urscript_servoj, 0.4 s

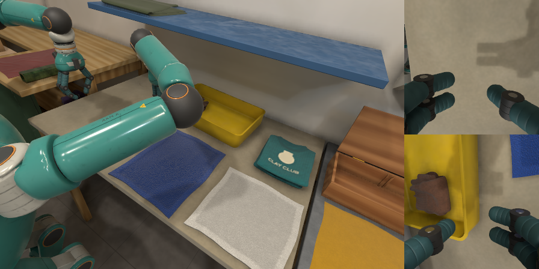R joints 131 63 -75 99 81 -88 -112, 624 -138 952, 47 -4 -88, -88 4 -47, 33, tips 0 -25 144, 12 25 146, -12 25 146. L joints 141 69 -79 118 -63 92 82, 412 113 946, 0 -1 -100, 100 1 0, 31, tips 0 24 144, 12 -25 145, -12 -24 146. Torso joints 315. Base. Camera 71 -613 1342, 68 38 -62, 55 -83 10
servoj([2.2844, 1.1030, -1.3132, 1.7217, 1.4138, -1.5274, -1.9569]) # right
rq_move(189) # right
set_thumb([0.000, -0.025, 0.144]) # right
set_index([0.012, 0.025, 0.146]) # right
set_middle([-0.012, 0.025, 0.146]) # right
servoj([2.4664, 1.2011, -1.3850, 2.0672, -1.0933, 1.6013, 1.4235]) # left
rq_move(192) # left
set_thumb([0.000, 0.024, 0.144]) # left
set_index([0.012, -0.025, 0.145]) # left
set_middle([-0.012, -0.024, 0.146]) # left
set_torso([0.315])
set_base([0.000, 0.000, 0.0000])

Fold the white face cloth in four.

servoj([2.3047, 1.1991, -1.2359, 1.8687, 1.6919, -1.6855, -1.9034]) # right
rq_move(174) # right
set_thumb([0.000, -0.029, 0.145]) # right
set_index([0.012, 0.028, 0.147]) # right
set_middle([-0.012, 0.028, 0.147]) # right
servoj([2.4946, 1.0583, -1.3752, 1.9531, -1.0867, 1.6142, 1.4565]) # left
rq_move(175) # left
set_thumb([0.000, 0.029, 0.145]) # left
set_index([0.012, -0.028, 0.146]) # left
set_middle([-0.012, -0.028, 0.147]) # left
